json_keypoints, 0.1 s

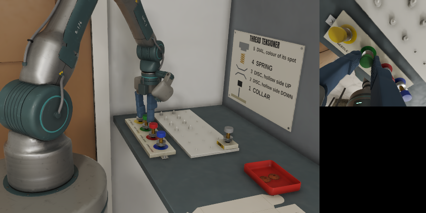R 530 -83 62, -1 0 -100, -36 -93 0, 28. Base. Camera -549 -507 517, 89 32 -33, 34 -94 2
{"arm": {"points": [531.5, -82.6, 181.7, 539.1, -60.2, 61.6, 521.9, -105.4, 61.8]}, "base": [0.0, 0.0, 0.000]}

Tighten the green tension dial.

{"arm": {"points": [530.8, -81.7, 181.5, 534.4, -72.9, 61.5, 526.8, -91.5, 61.6]}, "base": [0.2, 0.0, 0.000]}
